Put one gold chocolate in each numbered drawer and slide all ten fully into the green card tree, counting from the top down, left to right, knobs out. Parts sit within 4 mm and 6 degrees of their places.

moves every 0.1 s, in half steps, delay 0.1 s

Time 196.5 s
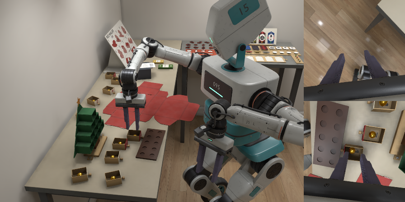C531 R472698525500600500401500515034e491626597 L544695443488598488430500572057e616631412

hold
hold
hold
R503512497
R504524495500498500500
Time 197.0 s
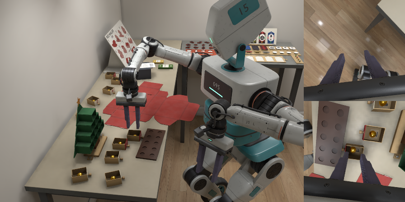C531 R473697525500600500401500515034e492625598 L544695443488598488430500572057e616631412

R502530494
R502526494
R501516496
hold
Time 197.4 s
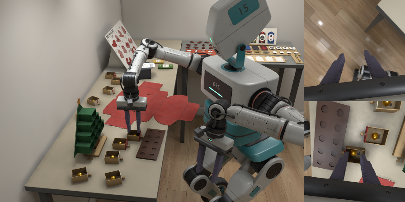C531 R473702524500600500401500514034e491628597 L544695443488598488430500572057e616631412

R500500500
R500500500500500500497
R500500500500500500496
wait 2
R500500500500500500497
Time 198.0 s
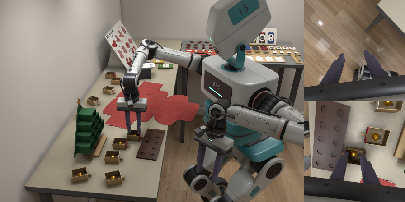C531 R473703524500600500401500514029e491628597 L544695443488598488430500572057e616631412

hold
hold
R500504500
R500510500
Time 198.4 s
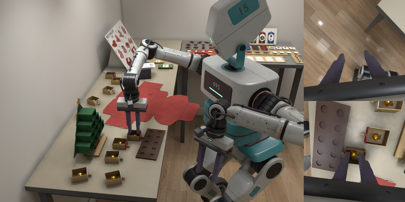C531 R473703524500600500401500514026e491628597 L544695443488598488430500572057e616631412

R500514500
R500512500
R502508501
R504506501
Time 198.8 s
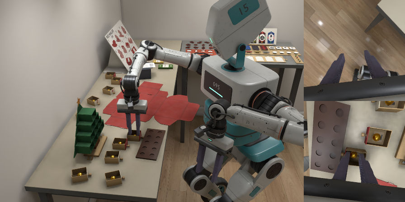C531 R473705524500600500401500514026e490629597 L544695443488598488430500572057e616631412

R504508501
R502512501
R500514500
R500514500
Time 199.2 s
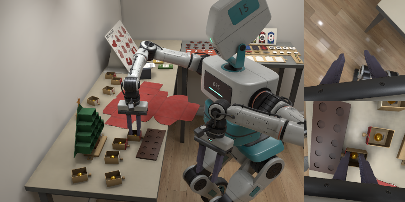C531 R474707524500600500401500514026e490630597 L544695443488598488430500572057e616631412

R500514500
R500512500
Re501496498
hold
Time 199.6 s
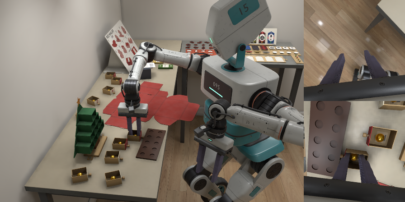C531 R474710524500600500401500514026e490631597 L544695443488598488430500572057e616631412

hold
hold
R498500499500500500497
R500500500500500500496
hold
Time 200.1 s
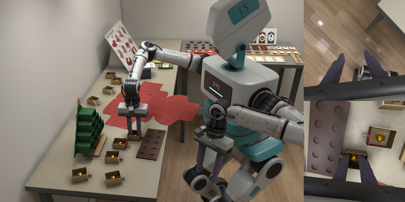C531 R474710524500600500401500514026e490631596 L544695443488598488430500572057e616631412

R500500500498500499497
hold
R500500500500500500500
R500500500
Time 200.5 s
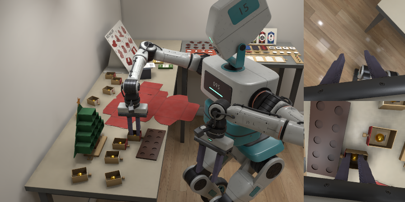C531 R474710524500600499401500514021e490631597 L544695443488598488430500572057e616631412

R496496505
R496496507
R496500505
R497504503
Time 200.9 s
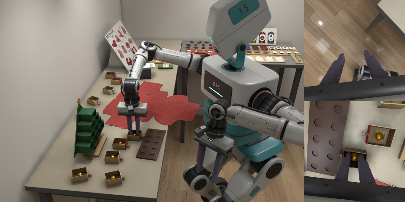C531 R473710525500600500401500514021e490631597 L544695443488598488430500572057e616631412

hold
R500502500500500500507
R500500500
hold
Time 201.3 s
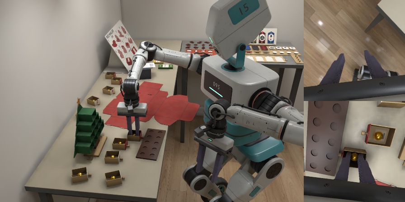C531 R473710525500600500401500515021e490631598 L544695443488598488430500572057e616631412

hold
R500492500
R500478500
R502468501499504502500
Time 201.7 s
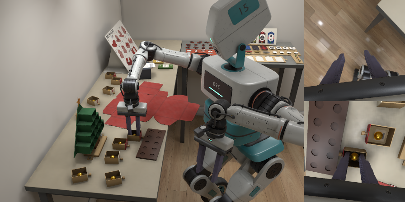C531 R473709525500600500401500514028e490631598 L544695443488598488430500572057e616631412

R504466499499510502500
R505472497497520503500
R508480496496530505500
R509486497496534507500e509478510
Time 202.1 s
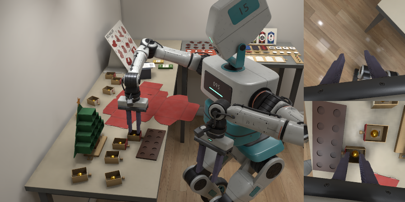C531 R474702525498600498403498525028e491628599 L544695443488598488430500572057e616631412

R509490497496534507500e509478510
R509490499494536506500e508482509
R507490498494536506500
R507492498496534507528
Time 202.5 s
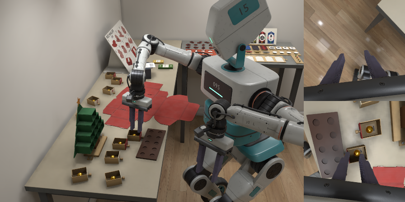C531 R476700525492600495414495550028e493623601 L544695443488598488430500572057e616631412

R508494496496534507500
R509494497496536507500
R509494499496536507500
R507494498494534506500
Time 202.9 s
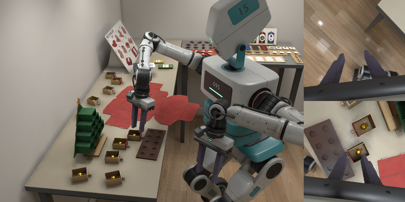C531 R478698524485599495431493572049e494620601 L544695443488598488430500572057e616631412

R507496498494534506500e510480495
R506496500496536507500
R509494499496536507500
R509494499496536507500
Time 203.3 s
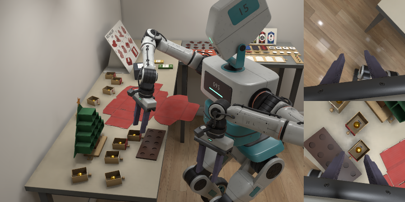C531 R479697524478598496452493588056e496616600 L544695443488598488430500572057e616632412

R506494500494536506500
R508496501494534506500
R509496499496534507500
R509498499496536507500e511480479
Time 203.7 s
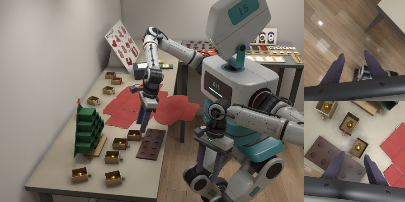C531 R481696524472596498478495597056e497613598 L544695443488598488430500572057e616632412

R508498501496536507500
R506500502496534507500
R506504500496534507500
R502510501496526505500
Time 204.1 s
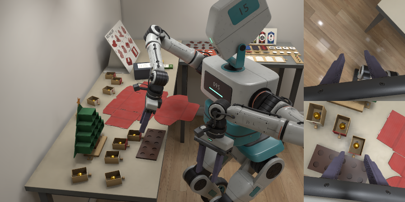C531 R482696524467594503505498600056e500610593 L544695443488598488430500572057e616631412

R497516501497514503500
R496516501497506501500
hold
hold
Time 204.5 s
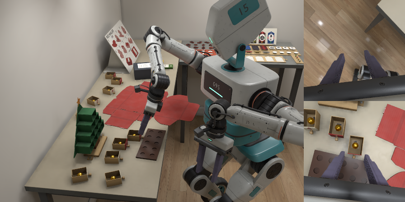C531 R482699524466594505515500599056e500610591 L544695443488598488430500572057e616631412

hold
R497510501
R495524503
R489538502
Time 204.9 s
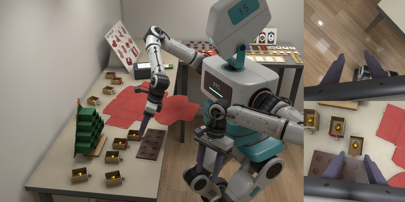C531 R482701524466594505515500599056e499610591 L544695443488598488430500572057e616631412

R484546503501500498497e491518490
R486542504
R491528501
R496514501499498502496
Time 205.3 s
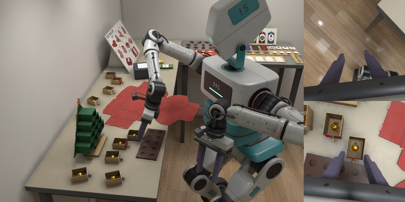C531 R479709525467594505515500599056e497614589 L544695443488598488430500572057e616632412

R498506499
R500502500500500500497
hold
R500500500500500500497
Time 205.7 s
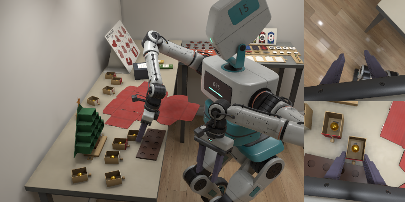C531 R479711525466594505514500599049e497615589 L544695443488598488430500572057e616632412

hold
R500500500500500500497
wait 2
R500498500500500500496
R500494500500500500509
R500488500
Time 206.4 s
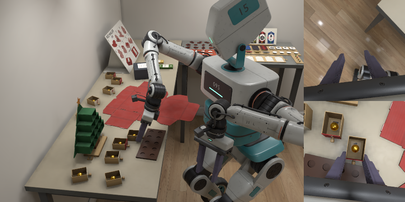C531 R479711525466594505514500599045e497615589 L544695443488598488430500572057e616631412

R497480501
R493472502
R485464506500502500500
R476458509
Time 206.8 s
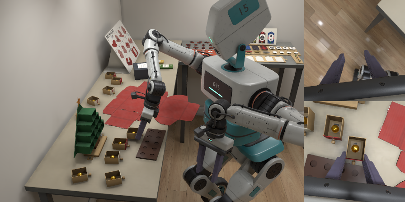C531 R478706525466594505514500599045e497614591 L544695443488598488430500572057e616631412

R472452503500504500500
R469448492
R465444478502504501500e511484480
R459442465502504501500
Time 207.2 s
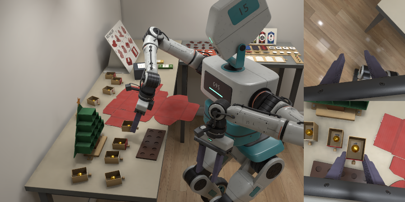C531 R472696525466594505516500599046e498612593 L544695443488598488430500572057e616631412

R454438455499504502500
R448438453499506502500
R448442455
R453448459499504502500
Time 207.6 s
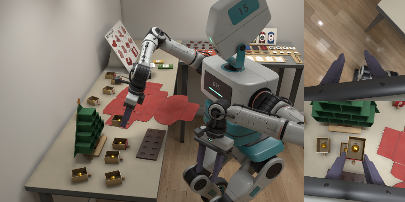C531 R462683516467594507520499598046e500610584 L544695443488598488430500572057e616631412

R456458468
R460464474499502502500
R466474482499502502500
R470484490
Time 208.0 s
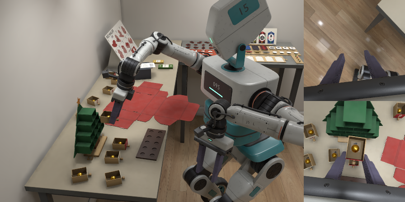C531 R453673509467594508522499597046e502613573 L544695443488598488430500572057e616631412

R478492497
R485498499e504498493
hold
hold
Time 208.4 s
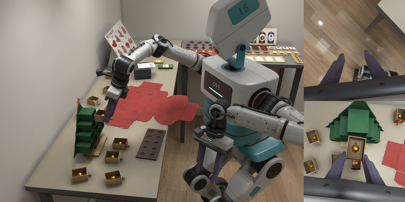C531 R448671507466594508523500597046e503614569 L544695443488598488430500572057e616631412

R499500502
hold
hold
hold
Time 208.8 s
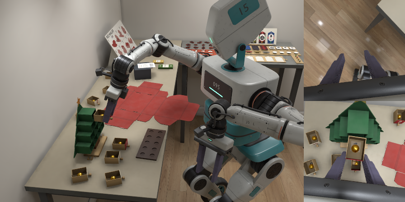C531 R448671507466594508523500597046e503614569 L544695443488598488430500572057e616631412

R498500499
R495502503
R493502502498500499500
R492502499
R492500497
